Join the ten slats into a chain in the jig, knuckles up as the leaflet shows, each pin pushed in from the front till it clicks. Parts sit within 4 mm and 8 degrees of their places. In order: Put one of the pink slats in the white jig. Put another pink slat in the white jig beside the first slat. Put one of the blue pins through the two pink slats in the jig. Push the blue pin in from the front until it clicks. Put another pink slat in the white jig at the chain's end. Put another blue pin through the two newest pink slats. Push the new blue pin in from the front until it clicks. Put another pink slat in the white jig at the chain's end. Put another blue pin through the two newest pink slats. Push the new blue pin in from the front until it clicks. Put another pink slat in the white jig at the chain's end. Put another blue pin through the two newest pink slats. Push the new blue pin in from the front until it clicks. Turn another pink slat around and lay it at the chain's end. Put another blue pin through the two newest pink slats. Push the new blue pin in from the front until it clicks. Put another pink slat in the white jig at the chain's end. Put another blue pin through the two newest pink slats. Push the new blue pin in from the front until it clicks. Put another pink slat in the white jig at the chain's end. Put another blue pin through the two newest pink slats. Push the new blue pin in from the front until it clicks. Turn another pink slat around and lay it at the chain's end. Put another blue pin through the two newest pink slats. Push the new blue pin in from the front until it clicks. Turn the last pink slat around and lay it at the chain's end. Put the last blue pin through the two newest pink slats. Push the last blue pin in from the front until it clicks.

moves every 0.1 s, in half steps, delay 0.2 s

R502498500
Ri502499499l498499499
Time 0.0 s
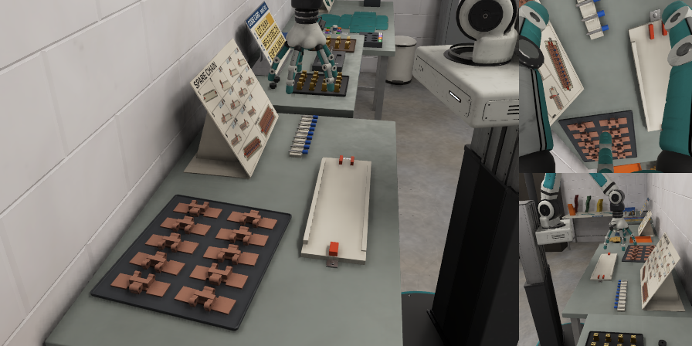C529 R528615577500600500510500401158t500410647i585472647m553573647r447573647l415472647e594480549

Ri510497495l490497495
Ri519494489l481494489
Ri518494489l482494489
Ri516495489l484495489
Ri512496491l488496491
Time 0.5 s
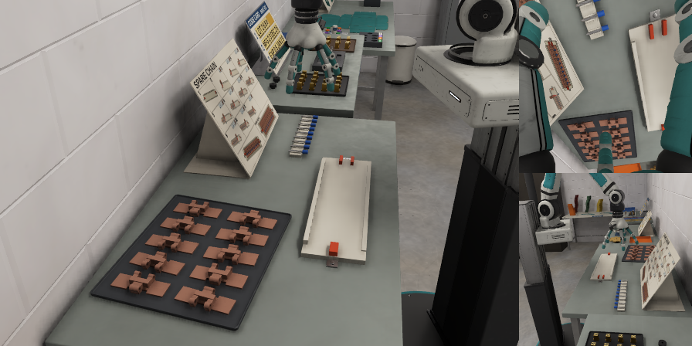C529 R528615577500600500510500401158t500410647i598468640m553573647r447573647l402468640e594480549

hold
hold
hold
R502504500
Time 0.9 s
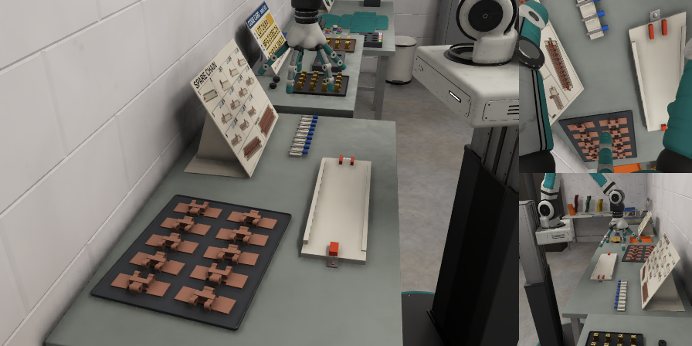C529 R528615577500600500510500401158t500410647i613463629m553573647r447573647l387463629e594480549

R502512500e500514500
R502526500e502528499
R502536500e502540499
R502546500e498544501
R502552500e493546502
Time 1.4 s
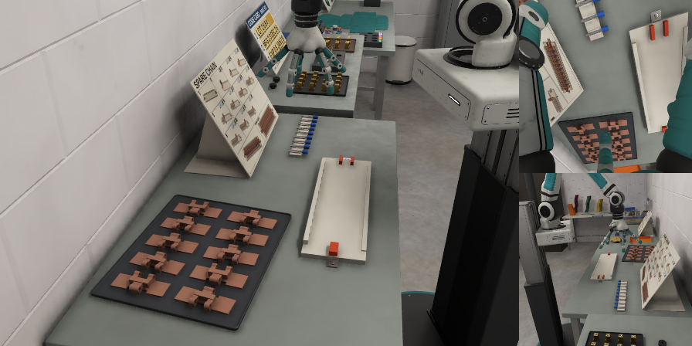C529 R528618577500600500510500401158t500410647i613463629m553573647r447573647l387463629e594483549

R502548500e495544503
R502542500e500542500
R502540500e502542500
R502540500e502542500
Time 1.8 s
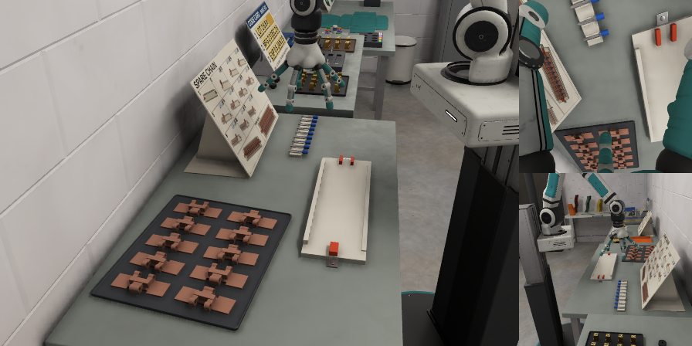C529 R528629577500600500510500401158t500410647i613463629m553573647r447573647l387463629e593493550

R502540500e502542500
R502542500e500542500
R502540500e500542500
R502540500e500542500
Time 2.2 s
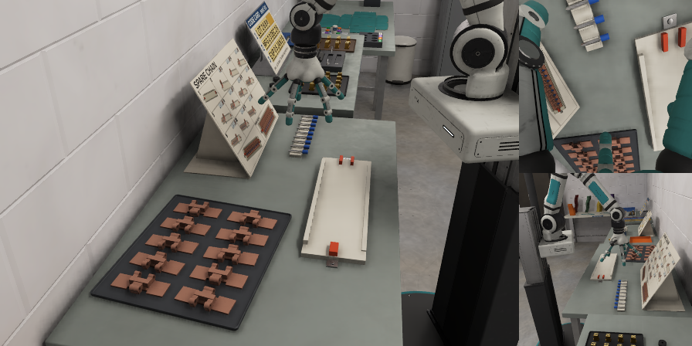C529 R528638577500600500510500401158t500410647i613463629m553573647r447573647l387463629e593502550

R502540500e500542500
R502540500e500542500
R502534500e504540499
R502524500e509534496
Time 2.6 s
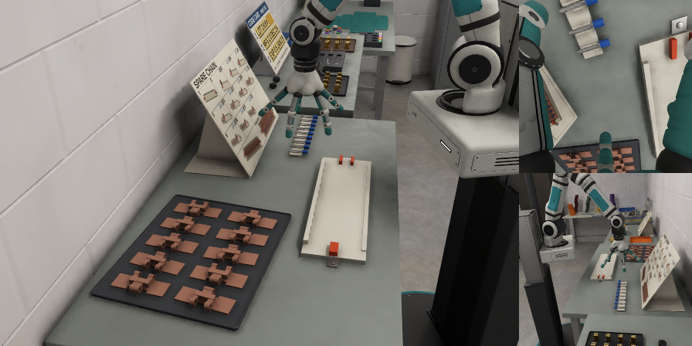C529 R528647577500600500510500401158t500410647i613463629m553573647r447573647l387463629e593511550

Re507520498
hold
hold
hold
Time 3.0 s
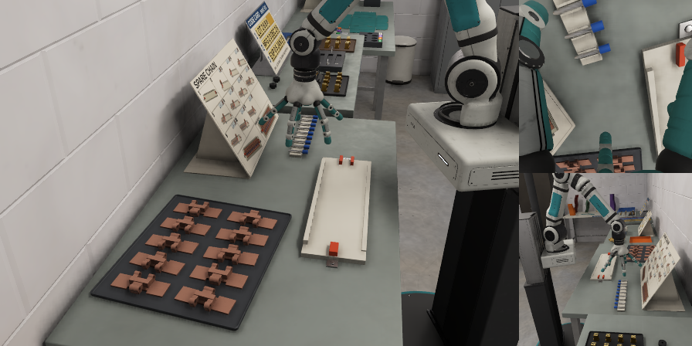C529 R528652577500600500510500401158t500410647i613463629m553573647r447573647l387463629e595518549

hold
R496502493500506500500t500501500m499499500r501499500
R488502482500516500500t500505500m497496500r503496500
R476502465500528500500t500508500m496494500r504494500
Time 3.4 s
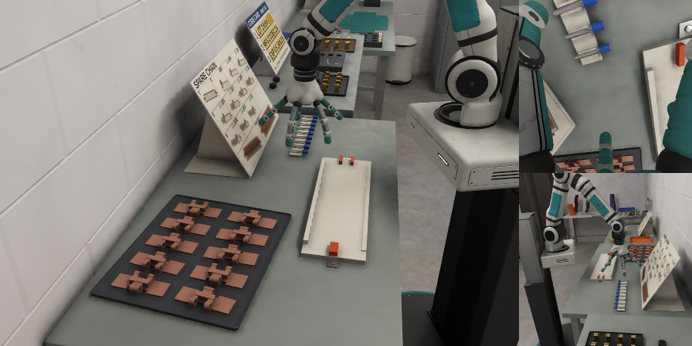C529 R528652577500600500510500401158t500410647i613463629m553573647r447573647l387463629e594518549

R465504450498540501500t500510500m495493500r505493500
R451506432498554501500t500510500m494492500r506492500
R440508419498566500500t500508500m494492500r506492500
R433510408498572500500t500506500m494491500r506491500
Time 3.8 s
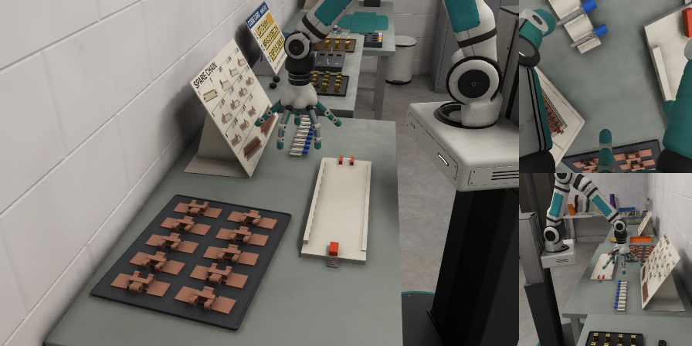C529 R523653570500600500491500400148t500418647i613463629m548566647r452566647l387463629e591519548

R432512404498576501500t500505500m494491500r506491500
R430510404496578501500t500506500m494491500r506491500
R427508405496580501500t500506500m493491500r507491500
R424508408496578499500t500507500m493491500r507491500
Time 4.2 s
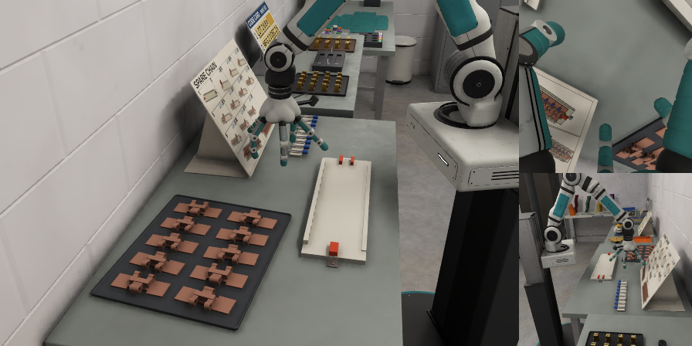C529 R507656548500600499437499423121t500429647i613463629m540554647r460554647l387463629e579524541

R419510411496576499500t500508500m493491500r507491500
R415510414496574499500t500508500m493491500r507491500
R414508416496572501500t500508500m493491500r507491500
R412508418496570501500t500508500m493491500r507491500
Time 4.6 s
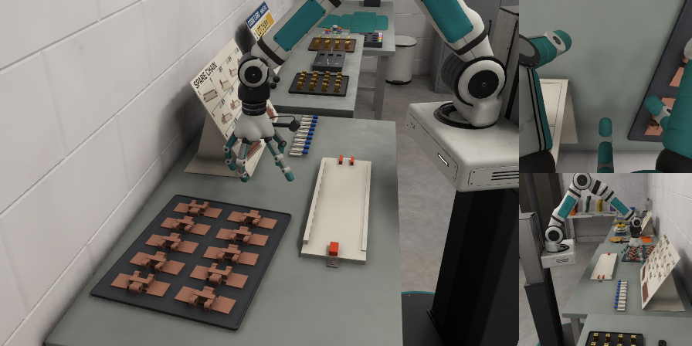C529 R492657531500600498407499463100t500437647i613463629m533545647r467545647l387463629e570529535

R413508420496570499500t500509500m493490500r507490500
R414508424496568499500t500510500m497495500r503495500
R419506428496566499500t500511500m497495500r503495500
R431504439496556499500t500511500m497496500r503496500
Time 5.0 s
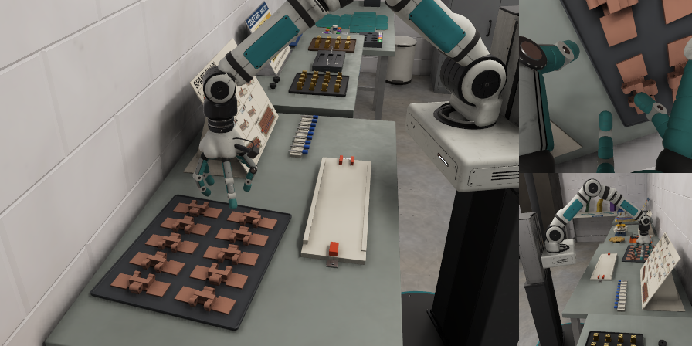C529 R473660512499600496401500515075t500447647i613463629m525534647r475534647l387463629e558541528

R444504453498544500500t500511500
R463502468498530501500t500506500
R478500480498520501500t500502499m499498499r501498499
R492498492t500502500m500500499r500500499
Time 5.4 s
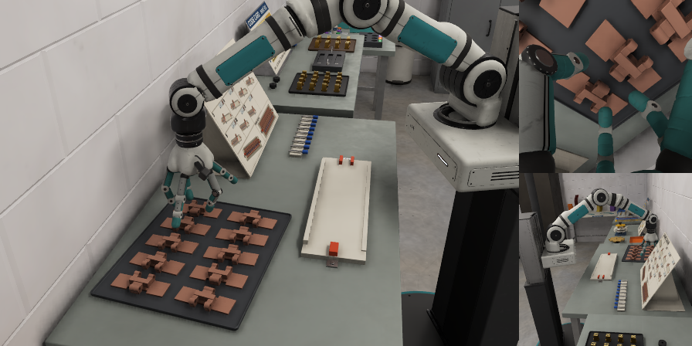C529 R457661498499600495416502554058t500461647i613463629m521529647r479529647l387463629e548555521

R498498500
hold
R501498502
hold
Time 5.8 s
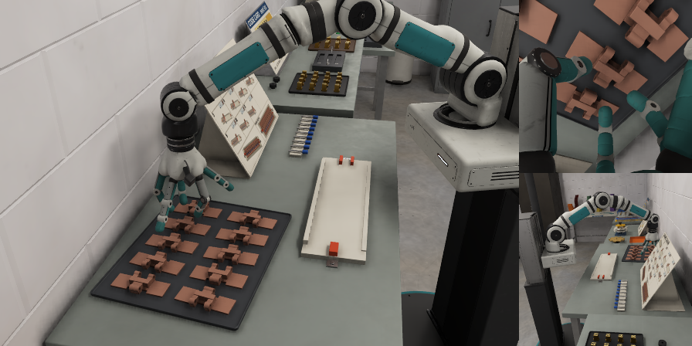C529 R454662495499600494421502561053t500465647i613463629m520528646r480528646l387463629e547559520

hold
hold
hold
R503496505
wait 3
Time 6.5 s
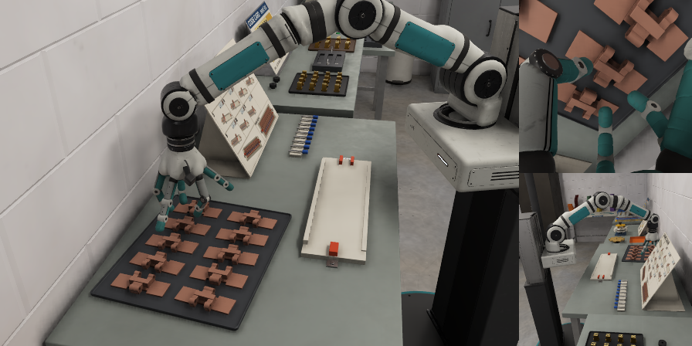C529 R454661496498600494421502561054t500465647i613463629m521528646r479528646l387463629e547558520

R501506502
R501516502
R501526502
R501530502
R503528503
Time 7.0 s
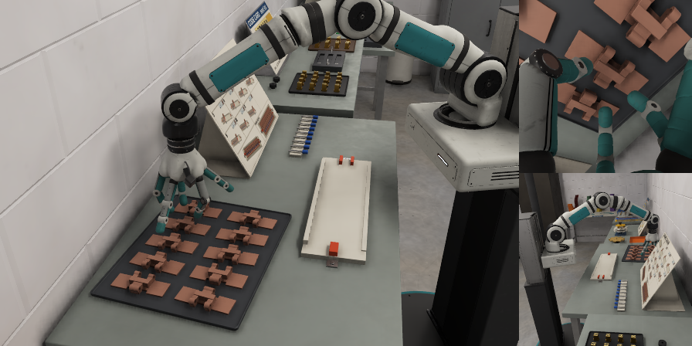C529 R454663496498600494421502561054t500465647i613463629m521528646r479528646l387463629e546559520

R503522503
hold
R502500500
Rt500503500
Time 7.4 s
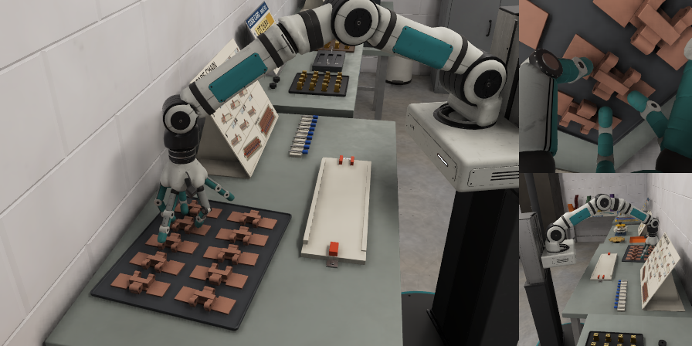C529 R454670496499600494421502561054t500465647i613463629m521528646r479528646l387463629e545562520

Rt500506500m498497501r502497501
R501498502t500506500
Rt500505499m497496500r503496500
Rt500503500m497495500r503495500
